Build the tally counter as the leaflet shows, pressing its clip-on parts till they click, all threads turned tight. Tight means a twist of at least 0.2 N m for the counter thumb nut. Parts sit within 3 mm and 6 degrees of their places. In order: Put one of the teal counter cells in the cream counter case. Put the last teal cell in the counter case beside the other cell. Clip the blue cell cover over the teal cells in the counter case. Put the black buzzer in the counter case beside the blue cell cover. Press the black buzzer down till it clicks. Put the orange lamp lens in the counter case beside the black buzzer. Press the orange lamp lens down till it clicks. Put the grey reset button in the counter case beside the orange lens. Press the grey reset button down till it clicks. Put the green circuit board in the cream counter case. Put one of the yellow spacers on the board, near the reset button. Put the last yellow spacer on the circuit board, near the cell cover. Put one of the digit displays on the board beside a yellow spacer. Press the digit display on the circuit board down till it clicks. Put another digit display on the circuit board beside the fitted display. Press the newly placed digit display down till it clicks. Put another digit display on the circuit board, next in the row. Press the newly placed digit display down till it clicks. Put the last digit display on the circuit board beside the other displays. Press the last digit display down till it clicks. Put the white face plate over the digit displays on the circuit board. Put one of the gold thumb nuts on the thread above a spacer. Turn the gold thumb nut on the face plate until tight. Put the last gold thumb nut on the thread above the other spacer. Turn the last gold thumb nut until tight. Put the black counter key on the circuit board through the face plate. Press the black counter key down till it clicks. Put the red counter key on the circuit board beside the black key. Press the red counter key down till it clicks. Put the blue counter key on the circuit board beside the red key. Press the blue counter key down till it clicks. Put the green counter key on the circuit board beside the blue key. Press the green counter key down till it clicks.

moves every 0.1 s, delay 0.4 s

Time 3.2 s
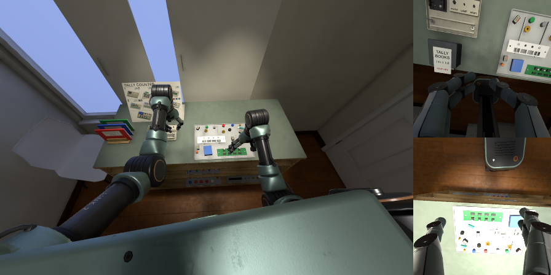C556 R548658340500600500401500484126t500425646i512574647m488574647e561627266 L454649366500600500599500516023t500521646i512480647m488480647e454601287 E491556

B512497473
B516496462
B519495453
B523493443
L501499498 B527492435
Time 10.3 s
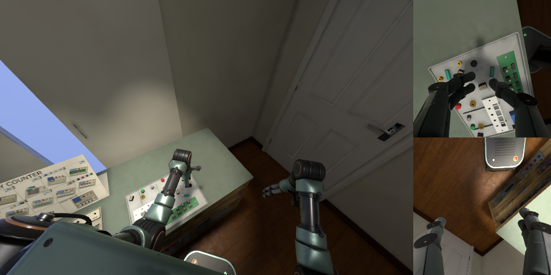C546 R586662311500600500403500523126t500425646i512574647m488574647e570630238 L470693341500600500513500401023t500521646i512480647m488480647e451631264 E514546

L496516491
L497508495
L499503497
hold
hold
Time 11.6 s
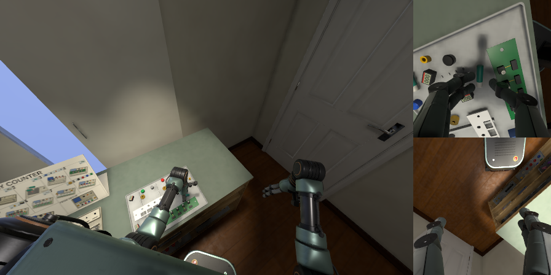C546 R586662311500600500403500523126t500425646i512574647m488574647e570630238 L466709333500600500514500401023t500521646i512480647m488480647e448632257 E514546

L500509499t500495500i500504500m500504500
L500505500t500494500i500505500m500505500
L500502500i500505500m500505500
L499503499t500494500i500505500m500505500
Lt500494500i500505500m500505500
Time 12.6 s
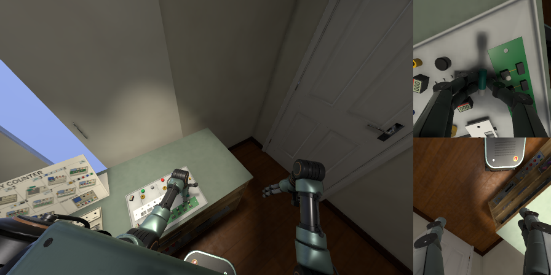C546 R586662312500600500403500523126t500425646i512574647m488574647e570630239 L467715334500600499513499401011t500515646i512487647m488487647e448632261 E514546

L499492500t500484493
L499483499
L500477498
L500474498i500511496m500511496
L500474499
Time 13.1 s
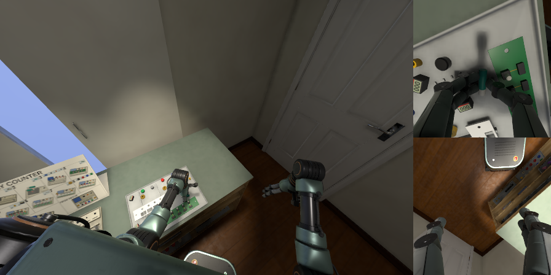C546 R586662311500600500403500523126t500425646i512574647m488574647e570630238 L466715333500600500513500401008t500514645i512488646m488488646e448632260 E514546

L500480499
L500488499
L500494500
hold
hold
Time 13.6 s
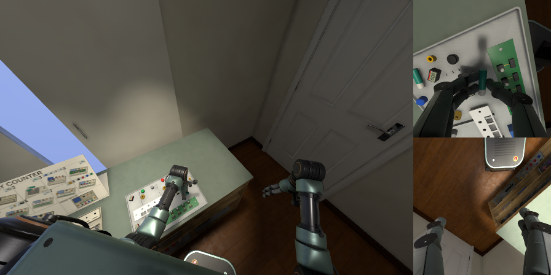C546 R586662311500600500403500523126t500425646i512574647m488574647e570630238 L466703333500600500513500401008t500513645i512488646m488488646e448632257 E514546

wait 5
L500500499
hold
hold
hold
B497503500
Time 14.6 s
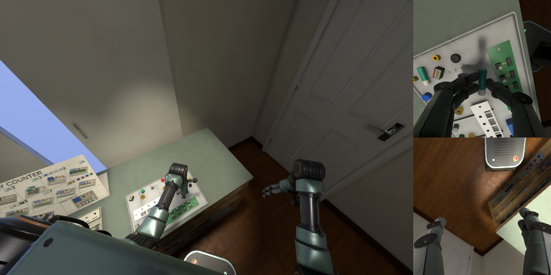C546 R586662311500600500403500523126t500425646i512574647m488574647e570630238 L467701333500600500513500401008t500513645i512488646m488488646e448632256 E514546

B490510500
B480521501
B470532501
B462541501
B458544501
B458544502
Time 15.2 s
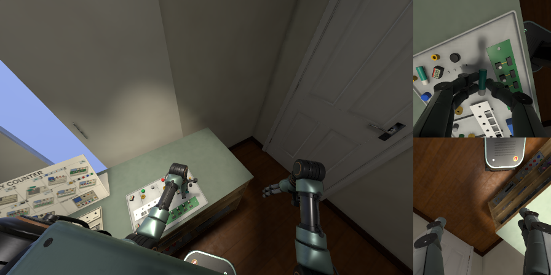C546 R585662311499600500403499523126t500425646i512574647m488574647e566630236 L466701332499600500513500401008t500513645i512488646m488488646e444632254 E514546

B461541502
B466535501
B475525500
B486515500
hold
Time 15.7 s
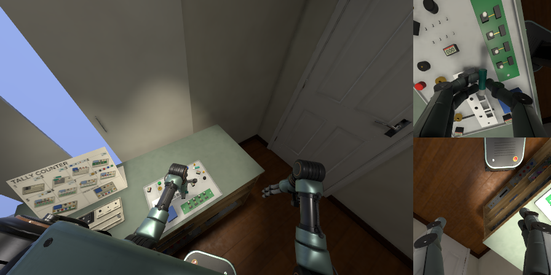C546 R586661311500600500403500523126t500425646i512574647m488574647e569630237 L467701333500600500513500401008t500513645i512488646m488488646e447632256 E514546

hold
hold
hold
hold
hold
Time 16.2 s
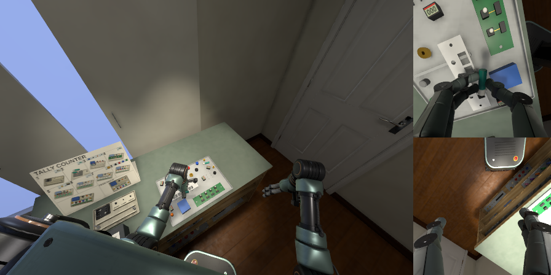C546 R587661312500600500403500523126t500425646i512574647m488574647e572630240 L468701334500600500513500401008t500513645i512488646m488488646e450632258 E514546

hold
hold
hold
hold
L492499498500499500500
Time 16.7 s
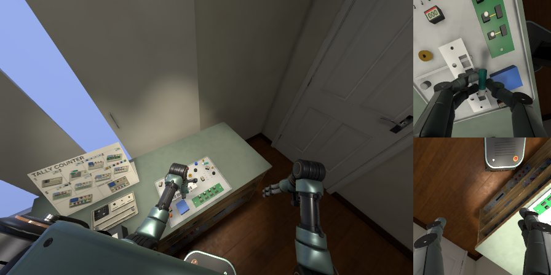C546 R586662311500600500403500523126t500425646i512574647m488574647e570630238 L467701333500600500513500401008t500513645i512488646m488488646e448632256 E514546

L480499495501498500500
L463499492501496500500
L449499490501495500500
L441499489501495500500
L440499489502494500500
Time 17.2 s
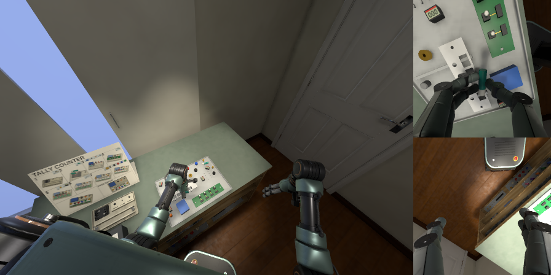C546 R586662311500600500403500523126t500425646i512574647m488574647e569630238 L464701333500600500513500401008t500513645i512488646m488488646e445632255 E514546

L439499489502494500500
L437499488501494501500
L439499489501495501500
L440499489502495500500
L438499488502494500500
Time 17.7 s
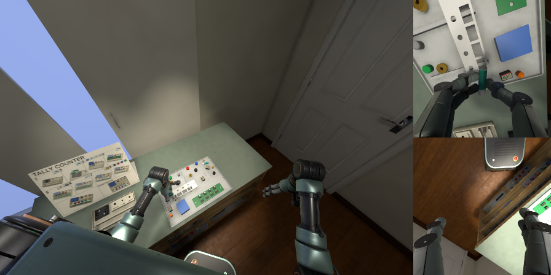C546 R586662311500600500403500523126t500425646i512574647m488574647e570630238 L438701328500600503523503403008t500513645i512488646m488488646e418629249 E514546

L439499488501494501500
L439499488501494501500
L439499488502494501500t500486494i500512495m500512495
L440499488502494501500
L439499488501495501500
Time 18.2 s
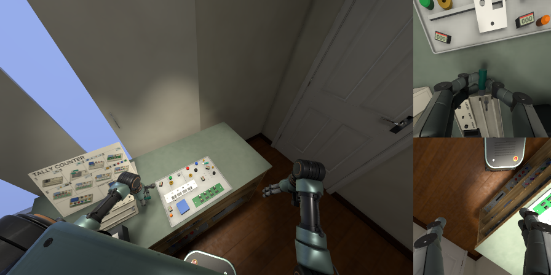C546 R586662311500600500403500523126t500425646i512574647m488574647e570630238 L406701323499600505532505405008t500513645i512488646m488488646e391613247 E514546

L440499489501495501500
L440499489502494501500
L446498489502494501500
L452498490501494501500
L463498492501495501500
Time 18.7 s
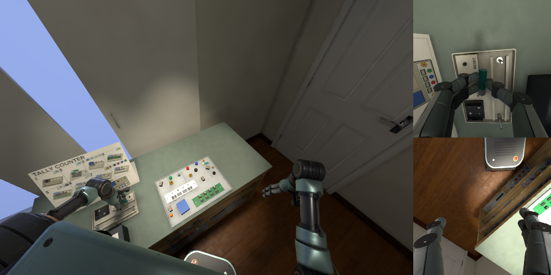C546 R586662311500600500403500523126t500425646i512574647m488574647e570630238 L378702318497600506541507409008t500513645i512488646m488488646e378599247 E514546

L472499494501496501500
L483499496
L490499497
hold
hold
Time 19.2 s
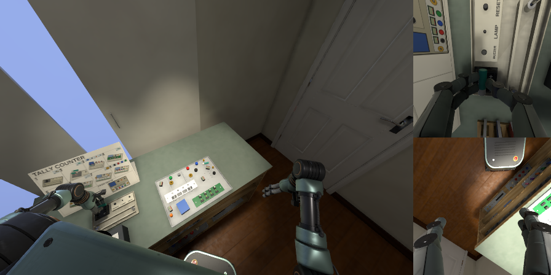C546 R586662311500600500403500523126t500425646i512574647m488574647e571630238 L350701313495600509550510414008t500513645i512488646m488488646e373592250 E514546

L501498499501499500500
hold
hold
L501499499
hold
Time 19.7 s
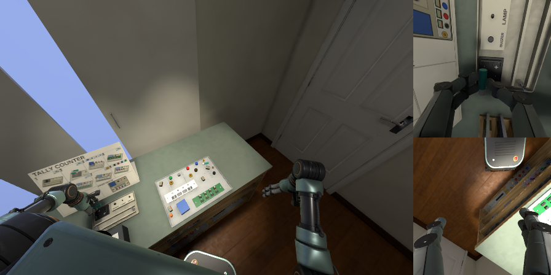C546 R586662311500600500403500523126t500425646i512574647m488574647e571630238 L346702312495599509551510415008t500513645i512488646m488488646e373592251 E514546

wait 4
L502498498
hold
hold
hold
L502499500499501500500
L503502501
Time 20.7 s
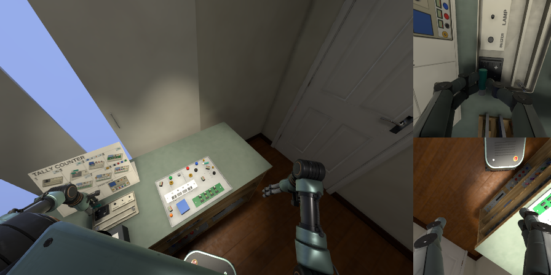C546 R586662311500600500403500523126t500425646i512574647m488574647e571630238 L346701312495599509552511415008t500513645i512488646m488488646e373592250 E514546

L502511501
L501519500
L501520499
L501516499
L500512498
L501509499
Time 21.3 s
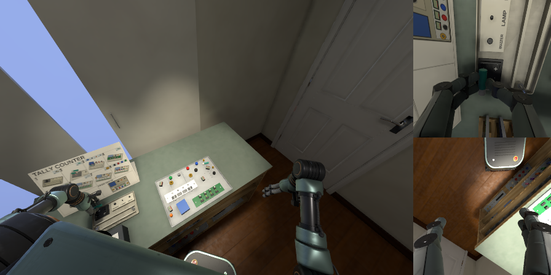C546 R586662311500600500403500523126t500425646i512574647m488574647e571630238 L347705312495600508551510415008t500513645i512488646m488488646e377597252 E514546

L501505499
L501505499
L501506499
L501507499
L501506498
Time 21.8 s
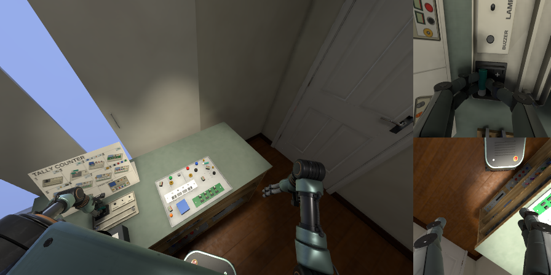C546 R586662311500600500403500523126t500425646i512574647m488574647e570630238 L347712313495600508551510415008t500514645i512488646m488488646e382604255 E514546

hold
hold
hold
hold
L501502498t500492497i500505498m500506498
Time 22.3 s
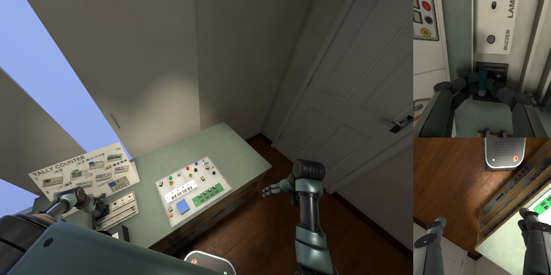C546 R586662312500600500403500523126t500425646i512574647m488574647e570630239 L346713313494599509551510415008t500514645i512488645m488488646e382605256 E514546

L501500498t500499500i500501500m500501500
L501500498t500502500i500499500m500499500
L501499498t500503500i500498500m500498500
L501495498499500499500t500503500i500497500m500497500
L500491499497500498500t500497499i500500501m500501500
L499489501494500497500t500490497i500505499m500507498
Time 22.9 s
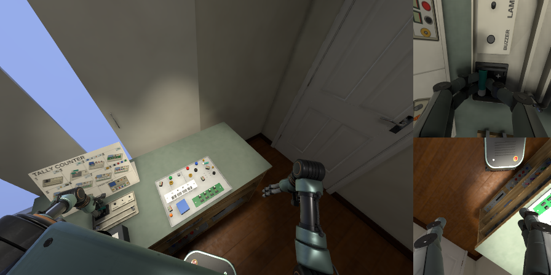C546 R586662312500600500403500523126t500425646i512574647m488574647e570630238 L347713313495599509551510415010t500515645i512487645m488487646e382604255 E514546

L499491502493500496500t500485494i500510497m500511496
L500495501495500497500t500500501i500501501m500501501
Li500497502m500496502
Lt500500501i500501500m500500501
L501500498t500500502i500501501m500501501
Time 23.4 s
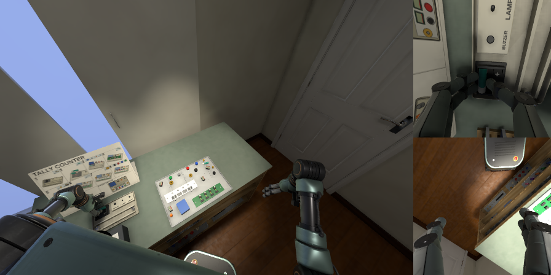C546 R586662312500600500403500523126t500425646i512574647m488574647e570630238 L347710313498600503551503414005t500511644i512488645m488489645e382603259 E514546

L501504499t500497499i500503499m500503499
L501508499t500501501i500500501m500500501
L501509500
L501510499t500502501i500500501
L501510499t500502501
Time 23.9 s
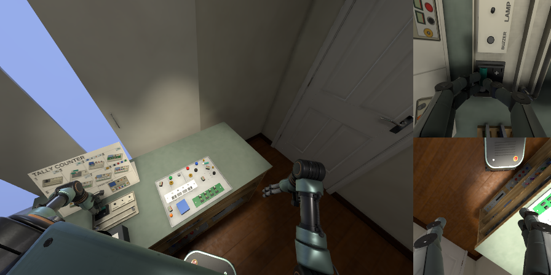C546 R586662311500600500403500523126t500425646i512574647m488574647e571630238 L347710313500600500551500414002t500509645i512490646m488491646e383604261 E514546

L501512498t500501501
L502512497
Li500498502
hold
Li500497503
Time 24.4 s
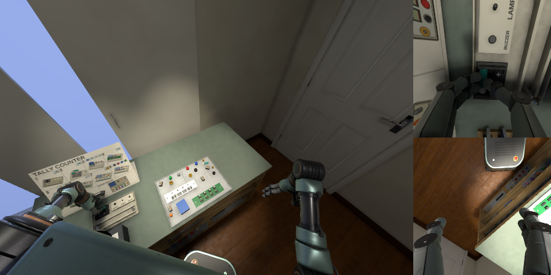C546 R586662312500600500403500523126t500425646i512574647m488574647e569630239 L345712314500600500551500414003t500511645i512492645m488490647e385606266 E514546

Lt500499502
hold
Li500496504
hold
hold
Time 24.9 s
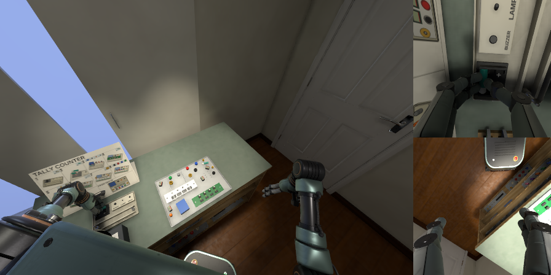C546 R586662312499600500403499523126t500425646i512574647m488574647e569630239 L345712315500600500551501414003t500511645i512492645m488490647e385606266 E514546

Li500495503
Lm500502499
Li500495504
Lt500499500i500494504
Lt500499500
Lt500499500
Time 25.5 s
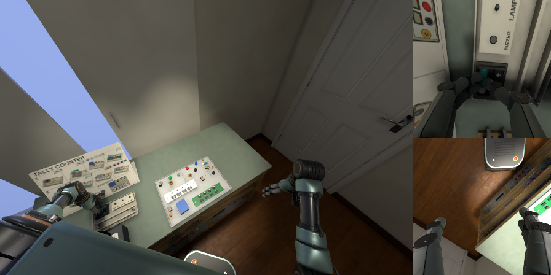C546 R585662312499600500403499523126t500425646i512574647m488574647e569630239 L345712315500600501551501414003t500511646i512492646m488489647e384606266 E514546

L500509496t500499500i500493504m500503499
L500505496t500502500i500491504m500501499
L499501496t500507500i500485503m500496499
L499496496t500508500i500484503m500495499
L500494497i500484503m500495500
L501491499t500501499i500498499
L502489498t500499500i500504498
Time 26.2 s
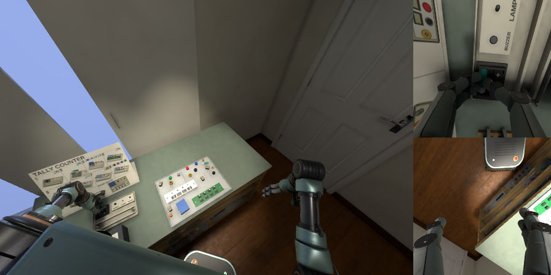C546 R586662312500600500403500523126t500425646i512574647m488574647e569630239 L346712314500600500551500414003t500511646i512492647m488490647e384606264 E514546

L501485499t500499500i500507498
L500483499
L500480499i500503499
L501483499
L501488499
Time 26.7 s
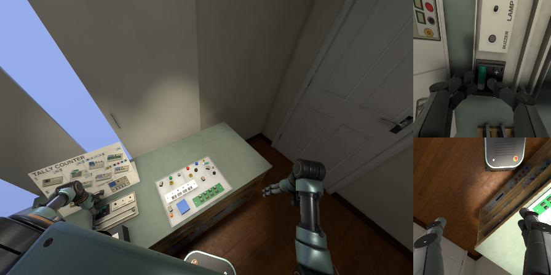C546 R586662311500600500403500523126t500425646i512574647m488574647e571630238 L347708313500600500551500414017t500517645i512481648m488485646e381602259 E514546

hold
L501497499
hold
hold
hold
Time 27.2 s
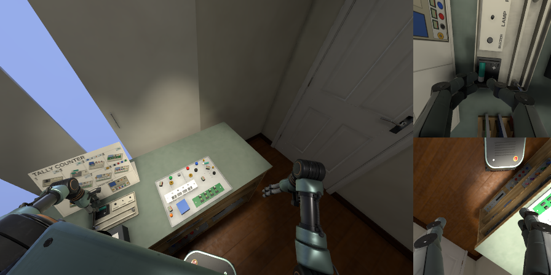C546 R586662311500600500403500523126t500425646i512574647m488574647e571630238 L347701313500600500551500414015t500517646i512485647m488484646e377596256 E514546

B504496500
B511489500
B521479500
B530470500
B538462500
B543456500
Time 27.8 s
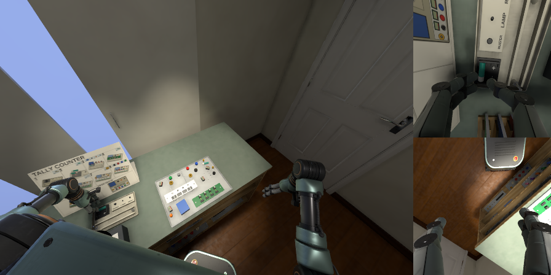C546 R587661312500600500403500523126t500425646i512574647m488574647e571630238 L347701313500600500551500414015t500517646i512485647m488484646e377596256 E514546

B547453500
B548452501
B545455501
B541458500
B536463500
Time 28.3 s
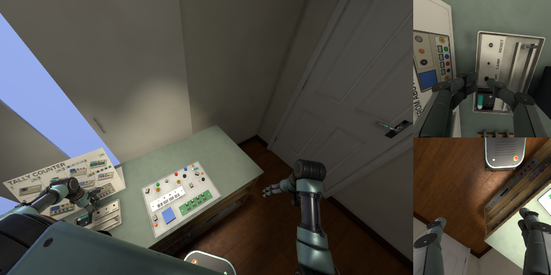C546 R587662312500600500403500523126t500425646i512574647m488574647e571630238 L347701313500600500551500414015t500517646i512485647m488484646e376596256 E514546

B529471500
B520480500
L499500498 B509491500
hold
hold
